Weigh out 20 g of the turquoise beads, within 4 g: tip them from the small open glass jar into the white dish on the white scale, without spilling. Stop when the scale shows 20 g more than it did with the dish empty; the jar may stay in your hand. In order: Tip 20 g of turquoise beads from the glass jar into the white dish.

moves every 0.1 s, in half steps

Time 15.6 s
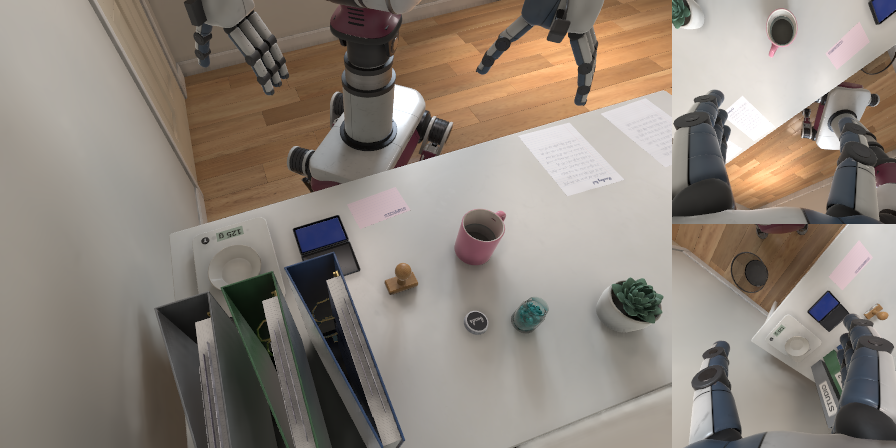C555 R452595398500600500590500456126t500425645i523574647m500574647r477574647e421523470 L570597385500600500411500545126t500576645i523426647m500426647r477426647e525510444

Lt500499500i500501500m500501500r500501500
R495500503 L496506489498504499500t500497502i500502501m500502501r500502501
R488500508 L491516471498510496500t500490504i500505502m500505502r500505502
R477500517 L485524453498518493500t500498501i500501501m500501501r500501501
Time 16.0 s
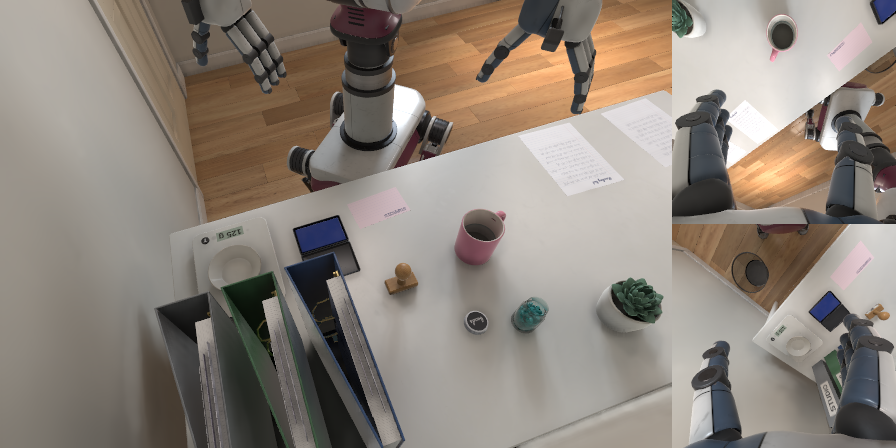C555 R450595399500600500590500456126t500425645i523574647m500574647r477574647e420523471 L569599381502600499413502549125t500571647i523429648m500429648r477429648e525511443

R466500524 L483530440498526490500t500489503i500505502m500505502r500505502
R456500533 L480534438498532487500t500501498i500501499m500501499r500501499
R449500538 L480534438498534487500t500501498i500502499m500502499r500502499
R445500540 L481534439499534486500t500502497
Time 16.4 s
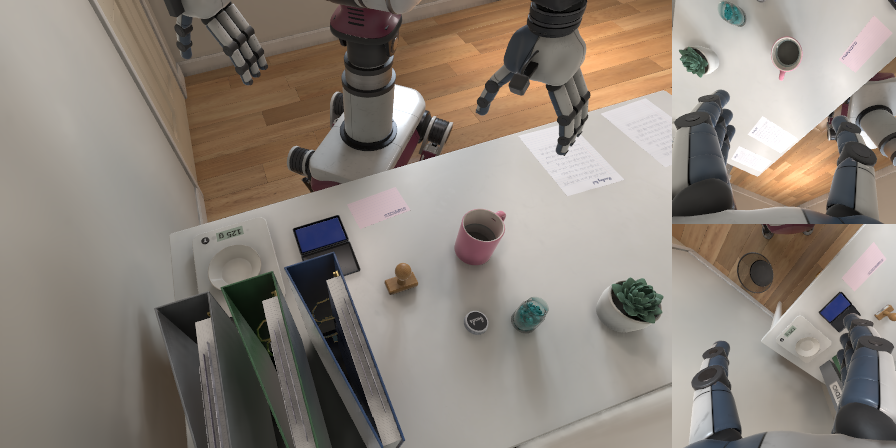C555 R441595406500600499590500456126t500425645i523574647m500574647r477574647e413521478 L565606368510599497427509567120t500569646i523431648m500431648r477431648e523515434

R444500541 L484532442499534486500t500500498i500502499m500502499r500502499
R446500538 L486532446499536486500t500498499i500503499m500503499r500503499
R452500535 L486532449500536484500t500497499i500503499m500503499r500503499
R464500527 L485532450500534484500t500496500i500504500m500504500r500504500
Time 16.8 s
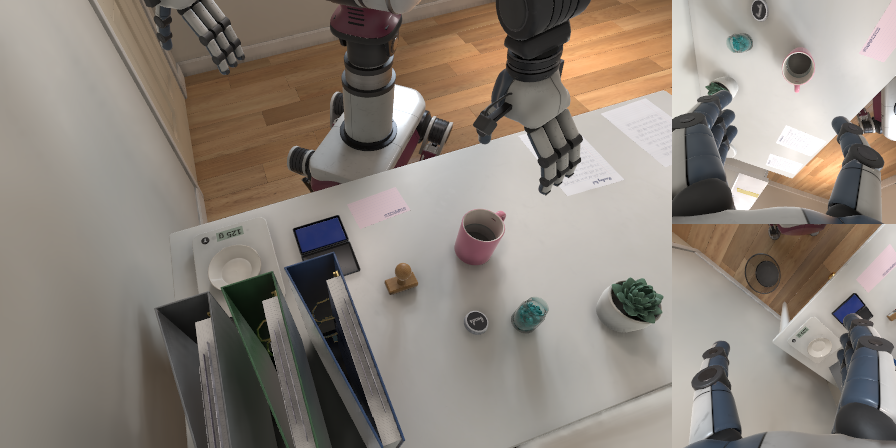C555 R430595414500600499590499456126t500425645i523574647m500574647r477574647e405521487 L562613357520598494448516584114t500567645i523435647m500435647r477435647e521520426

R474500518e479506519 L486532451502534486500i500505500m500505500r500505500
R487500510 L489532451503534484500t500497500i500505500m500505500r500505500
R495500503 L491532452504534483500i500505500m500505500r500505500
L489532454504534483500t500497500i500505500m500505500r500505500
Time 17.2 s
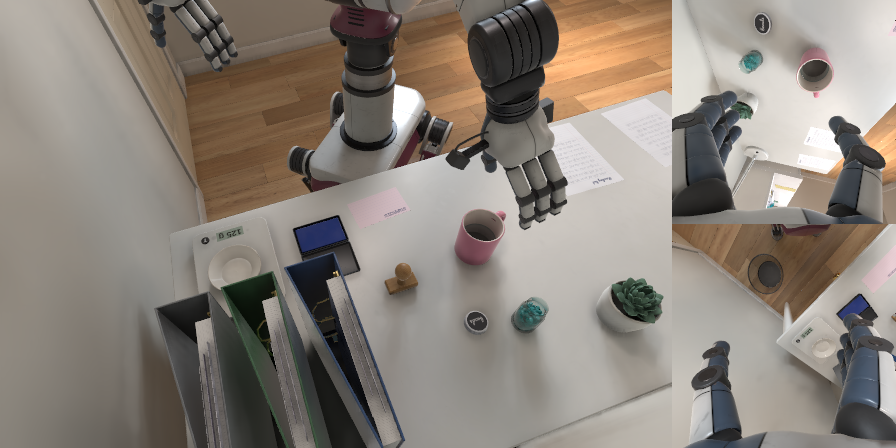C555 R427595416500600500590500456126t500425645i523574647m500574647r477574647e402521490 L560620346530595491472517595105t500563645i523441647m500441647r477441647e519526419

L492534457506534484500t500497500i500505500m500505500r500505500
L495536456506532484500t500497500i500505500m500505500r500505500
L495538456506532484500t500496500i500504500m500504500r500504500
R500500500 L495540456509532484500i500504500m500504500r500504500
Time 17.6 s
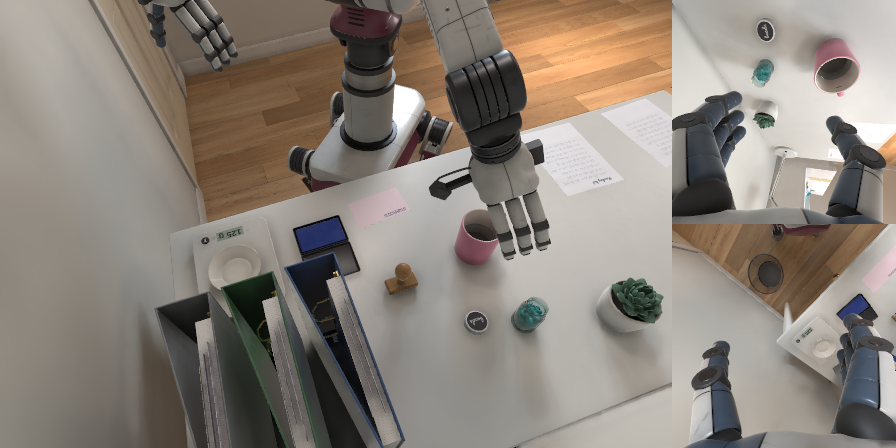C555 R427595416500600500590500456126t500425645i523574647m500574647r477574647e402521490 L559627337538592488498514599096t500560645i523446647m500446647r477446647e517534412

L498542456510532482500t500495500i500504500m500504500r500504500
L502550457510532482500i500504500m500504500r500504500
L505558457510532482500t500495499i500504500m500504500r500504500
L513562461509528484500i500504500m500504500r500504500e492564464
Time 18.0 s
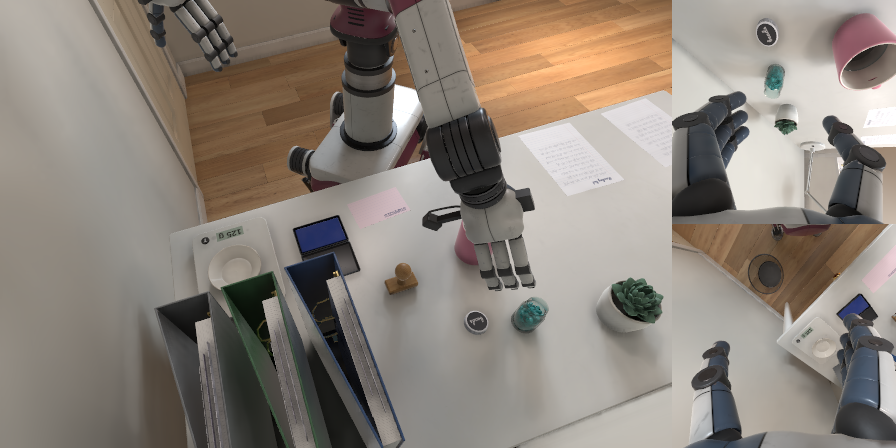C555 R427595416500600500590500456126t500425645i523574647m500574647r477574647e402521490 L559638328547587486521504598087t500555645i523450647m500450647r477450647e515545404

L519564466506522487500t500496500
L518556476505514491500t500496500
L516542485501508496500t500495500
L511526494t500496500i500502500m500502500r500502500
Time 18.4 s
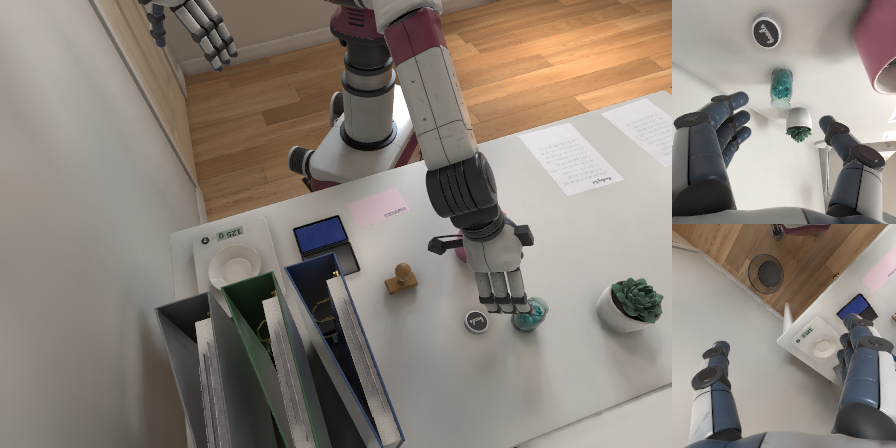C555 R427595416500600500590500456126t500425645i523574647m500574647r477574647e402522490 L563649323550585484530500595081t500551645i523452647m500452647r477452647e516556397

L506512500t500489500i500507500m500507500r500507500
L500502500500500500500t500497500i500502500m500502500r500502500
Lt500501500i500499500m500499500r500499500
Lt500503500
L503502500
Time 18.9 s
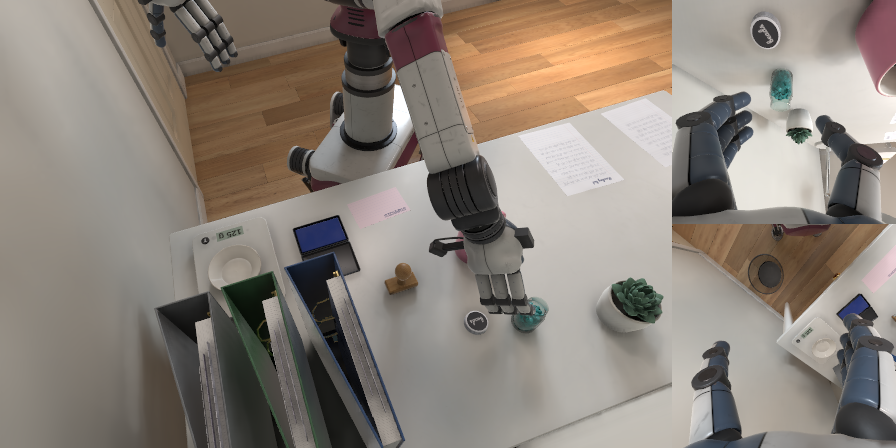C555 R427595416500600500590500456126t500425645i523574647m500574647r477574647e402522490 L563650323550585484530500595076t500548645i523454647m500454647r477454647e516557397

L511514496
L522530490
L530544486
L534550485
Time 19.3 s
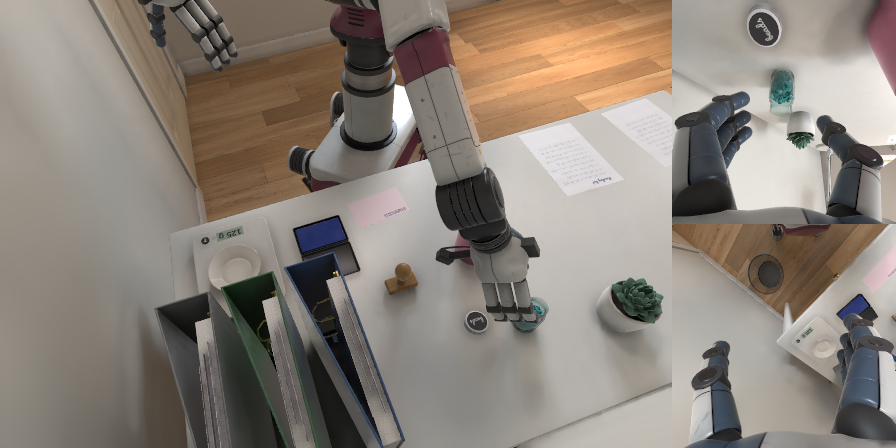C555 R427595416500600500590500456126t500425645i523574647m500574647r477574647e402522490 L567655321550585484530500595077t500548645i523453647m500453647r477453647e519561394

L533552486
L530552486t500499500
L526548491t500492500i500504500m500504500r500504500
L522542493t500495500
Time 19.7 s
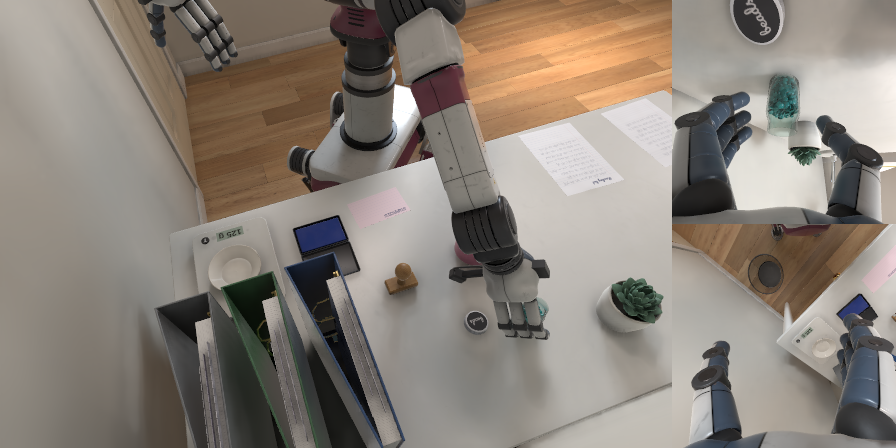C555 R427595416500600500590500456126t500425645i523574647m500574647r477574647e402522490 L574666319550585484530500595075t500547645i523454647m500454647r477454647e524570389

L518532494i500505500m500505500r500505500
L514524496t500496500
L507512498t500487499i500507500m500507500r500507500
Lt500495500i500503500m500503500r500503500
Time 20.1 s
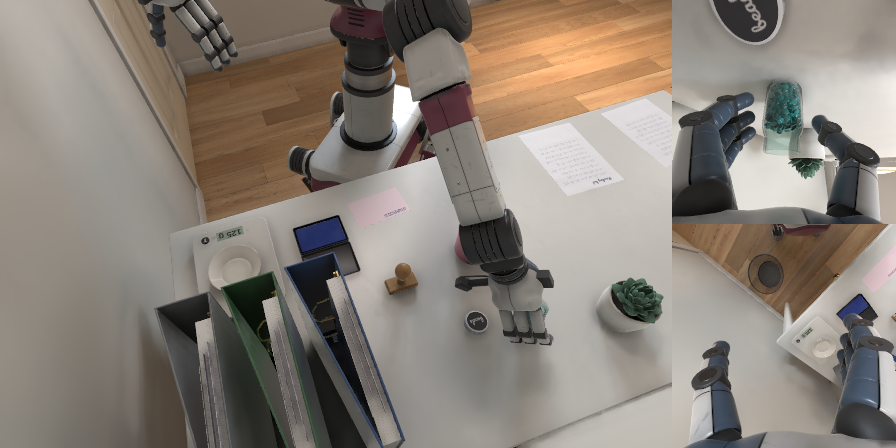C555 R427595416500600500590500456126t500425645i523574647m500574647r477574647e402522490 L577671318550585484530500595064t500541645i523459647m500459647r477459647e526574387

Lt500502500i500499500m500499500r500499500
L500500500i500498500m500498500r500498500
Li500498500m500498500r500498500
Lt500496500i500505500m500505500r500505500
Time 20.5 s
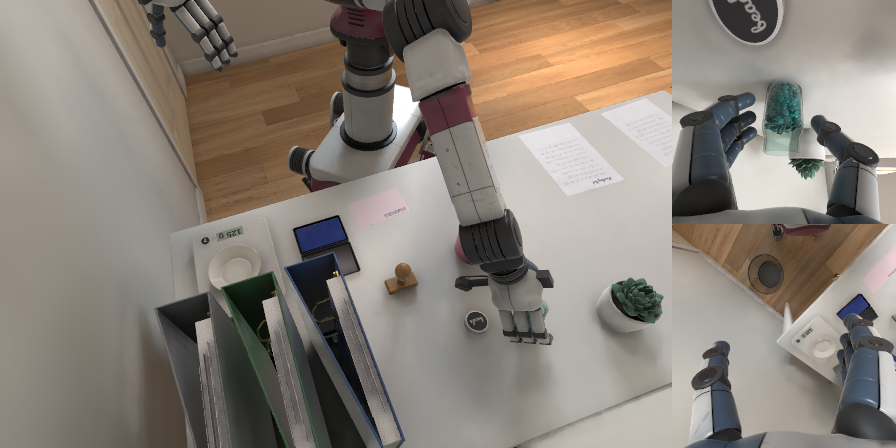C555 R427595416500600500590500456126t500425645i523574647m500574647r477574647e402522490 L577671318550585484530500595064t500542645i523459647m500459647r477459647e526574387

L497498500
hold
L497498500t500495500i500505500m500505500r500505500
Lt500495500i500505500m500505500r500505500
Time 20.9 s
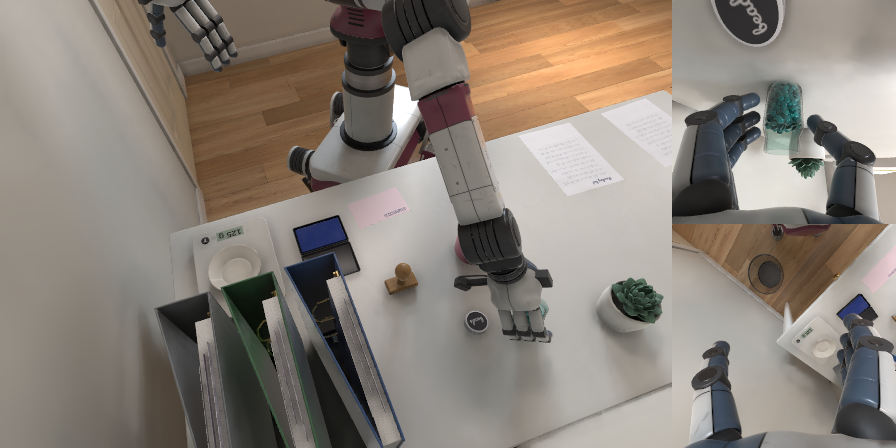C555 R427595416500600500590500456126t500425645i523574647m500574647r477574647e402522490 L576671318550585484531500595053t500536645i523465647m500465647r477465647e526574387

Lt500495500i500505500m500505500r500505500
Lt500495500i500505500m500505500r500505500
Lt500495500i500505500m500505500r500505500
Lt500495500i500505500m500505500r500505500
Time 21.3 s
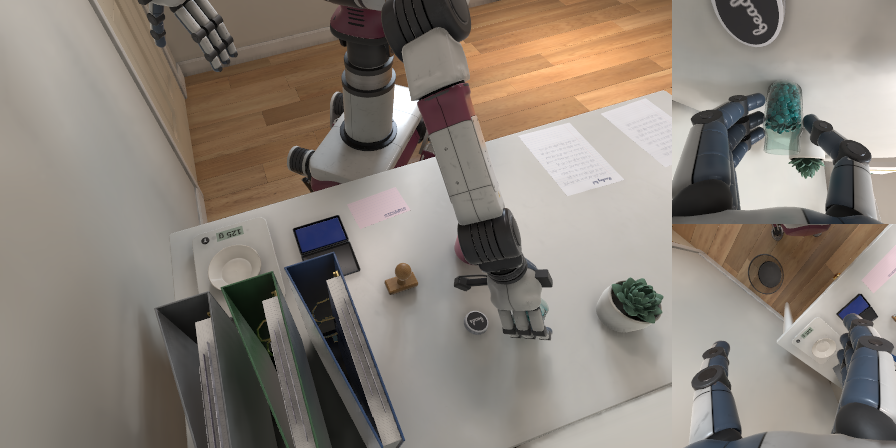C555 R427595416500600500590500456126t500425645i523574647m500574647r477574647e402522490 L576671318550585484530500595042t500531645i523471647m500471647r477471647e526574387

Lt500495500i500505500m500505500r500505500
Lt500494500i500505500m500501500r500505500
Lt500500499i500505500r500505500
Li500501500r500505500
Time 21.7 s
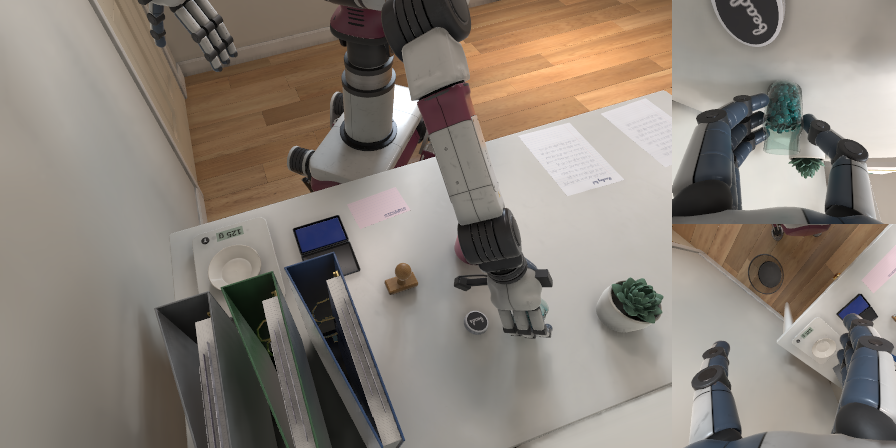C555 R427595416500600500590500456126t500425645i523574647m500574647r477574647e402522490 L576671318550585484530500595040t500529645i523475647m500471647r477477647e526574387

Lr500505500
Lt500499500r500505500
Lt500500501r500505500
Lr500505500
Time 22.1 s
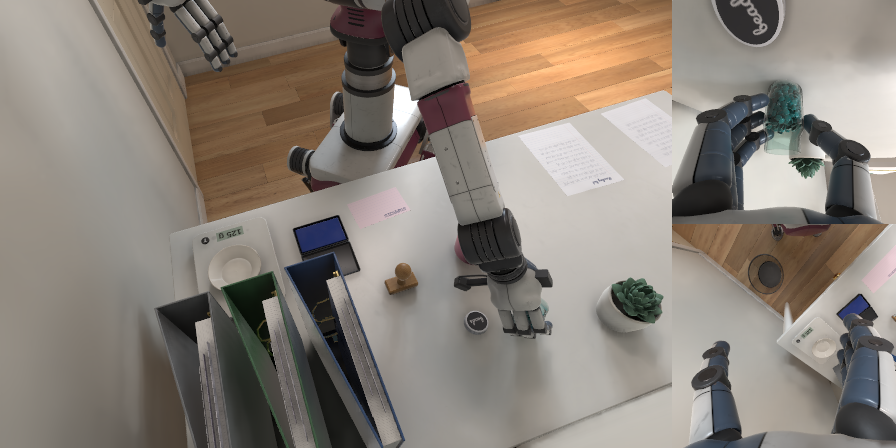C555 R427595416500600500590500456126t500425645i523574647m500574647r477574647e402522490 L576671318550585484530500595041t500530645i523474647m500471647r477482647e526574387

Lr500505500
Lr500505500
Lt500500499r500505500
Lt500497499r500501500
Lt500491497i500504499m500504499r500503498
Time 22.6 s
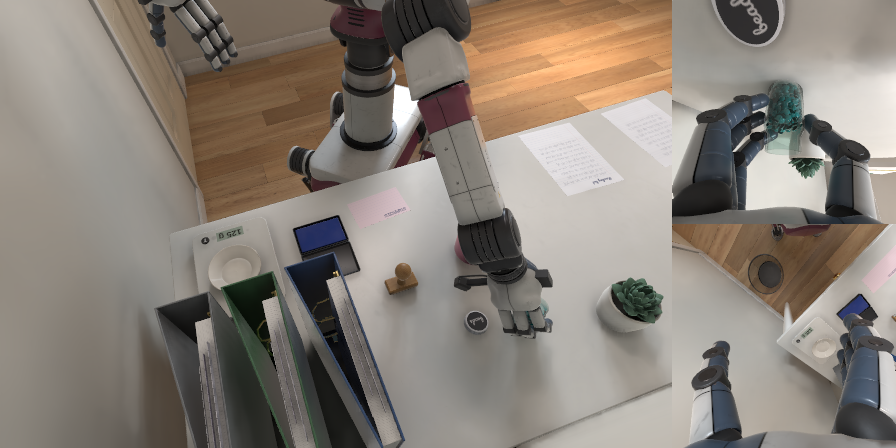C555 R427595416500600500590500456126t500425645i523574647m500574647r477574647e402522490 L576671318550585484530500595041t500531645i523475647m500472647r477487647e526574387

Lt500487497i500506499m500506499r500504498
Lr500505498
L500496500t500488497i500507498m500507498r500505498
L500482500t500486496i500509498m500509498r500506498
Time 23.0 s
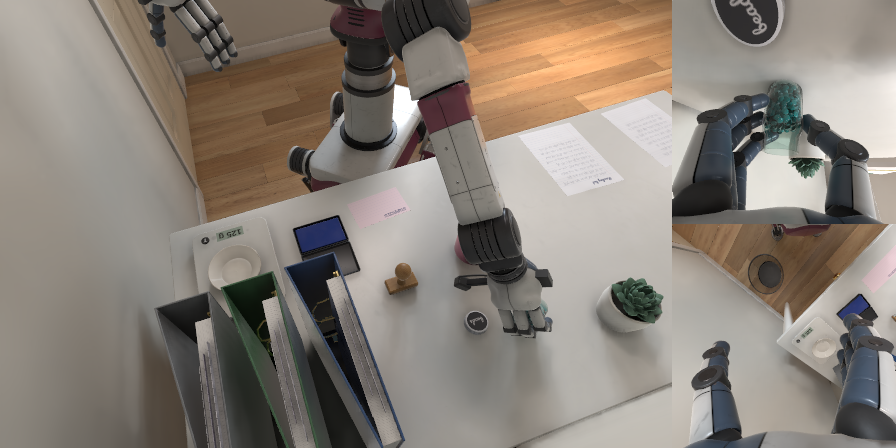C555 R427595416500600500590500456126t500425645i523574647m500574647r477574647e402522490 L576671318550585484530500595038t500527645i523475647m500472647r477488646e526573387

L500464500t500484495r500506498
L500448500t500483495i500510497m500510498r500506498
L499444502t500484495
L500454500t500482494i500511497m500511497r500505498
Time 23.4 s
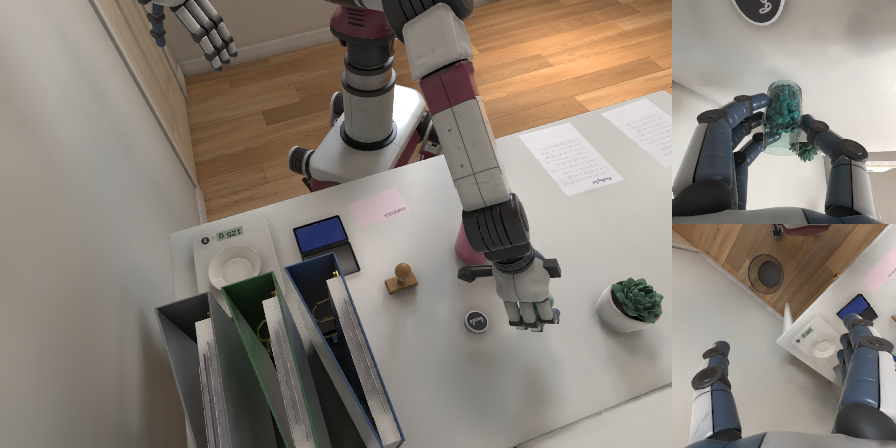C555 R427595416500600500590500456126t500425645i523574647m500574647r477574647e402522490 L576662318550585484531500595037t500526644i523475647m500472647r477491645e526566389

L498468499t500480493i500512496m500512497r500506497
L500482500t500478492i500514496m500514497r500507497
hold
hold
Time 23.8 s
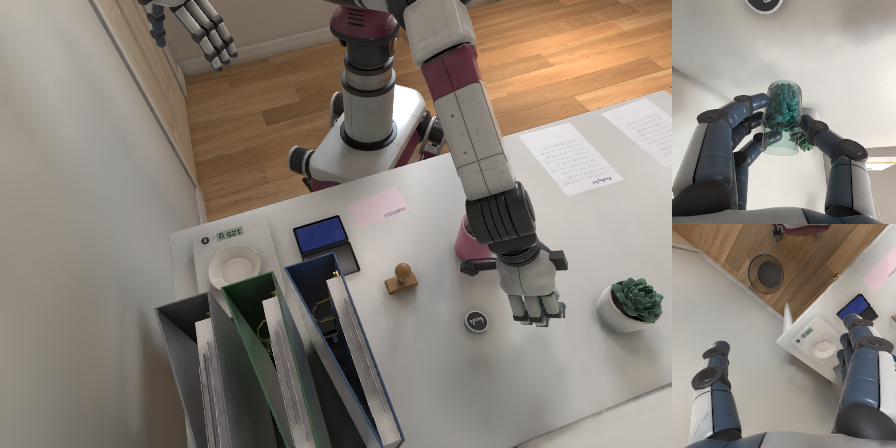C555 R427595416500600500590500456126t500425645i523574647m500574647r477574647e402522490 L576657318550585484531500595036t500526644i523475647m500472647r477492644e526563390

hold
hold
hold
hold
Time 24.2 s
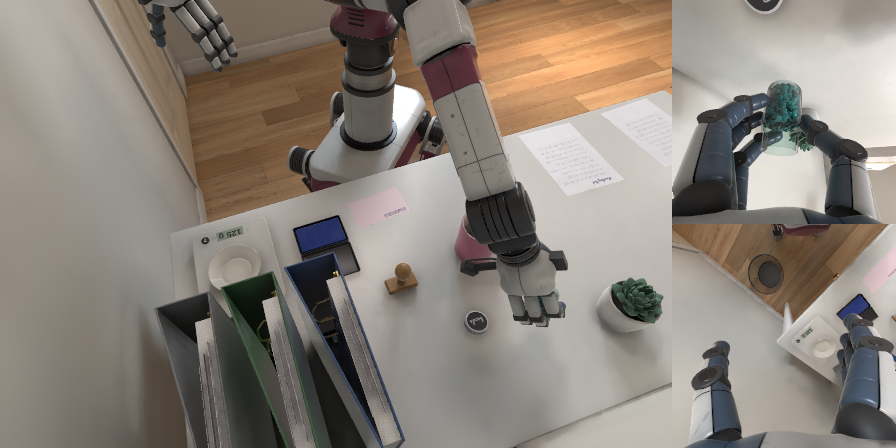C555 R427595416500600500590500456126t500425645i523574647m500574647r477574647e402522490 L576657318550585484530500595036t500526644i523475647m500472647r477492644e526563390

hold
hold
hold
hold
